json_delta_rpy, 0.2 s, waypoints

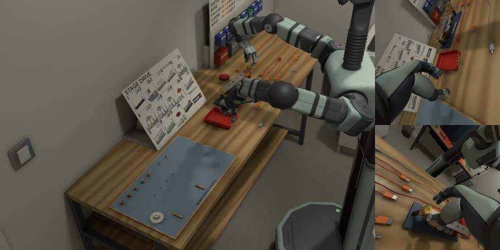R 408 -504 120, 0 0 -100, -66 75 0, 36, tips 13 15 104, 20 64 105, 6 64 106, -8 34 56. L 494 -21 137, 0 0 -100, -46 89 0, 36, tips 13 -15 104, 20 -63 105, 6 -64 105, -9 -34 56. Base. Camera 450 1387 1203, 12 -78 -62, -99 -11 -7

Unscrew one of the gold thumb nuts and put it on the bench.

{"right": {"position": {"x": 0.3, "y": -0.6, "z": -2.6}, "grip": 0.43, "thumb": {"thumb_x": 0.0, "thumb_y": 1.4, "thumb_z": 0.0}, "index": {"index_x": 0.0, "index_y": -1.5, "index_z": 0.0}, "middle": {"middle_x": 0.0, "middle_y": -2.0, "middle_z": 0.0}, "ring": {"ring_x": 0.0, "ring_y": 0.0, "ring_z": 0.3}}, "left": {"position": {"x": 0.0, "y": -0.2, "z": 0.0}, "rotation": {"roll": -0.1, "pitch": 0.0, "yaw": 0.0}, "thumb": {"thumb_x": -0.1, "thumb_y": 0.0, "thumb_z": -0.1}, "index": {"index_x": 0.0, "index_y": -0.5, "index_z": 0.1}, "middle": {"middle_x": 0.0, "middle_y": 0.4, "middle_z": 0.0}, "ring": {"ring_x": 0.0, "ring_y": 0.0, "ring_z": -0.2}}}
